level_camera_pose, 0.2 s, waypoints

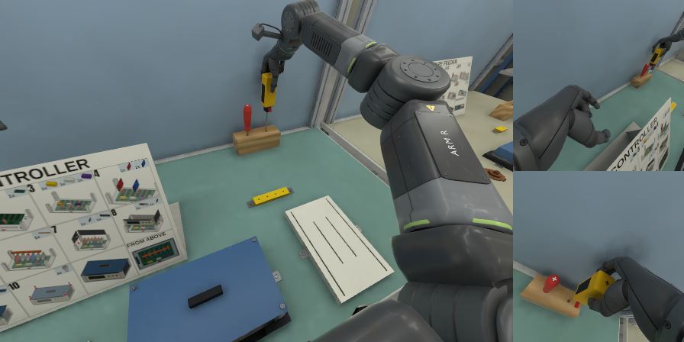R 52 245 674, -3 100 2, -34 -3 94, 37, tips 15 21 124, 24 72 125, 6 73 125, -11 43 56, -22 42 51. L -489 196 280, 64 77 3, 5 0 -100, 30, tips 15 -15 124, 15 -78 126, 6 -44 74, -10 -40 66, -22 -38 59. Base. Camera 501, 2 71 71, 100 -2 0
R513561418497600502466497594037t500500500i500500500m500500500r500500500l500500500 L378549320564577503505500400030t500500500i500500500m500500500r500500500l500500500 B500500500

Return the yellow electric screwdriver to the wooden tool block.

R513563418497600502466497594021t501524494i499487497m499488496l501500500 L378549320564577503505499400031t500501500m500500499l501500500 B501500500
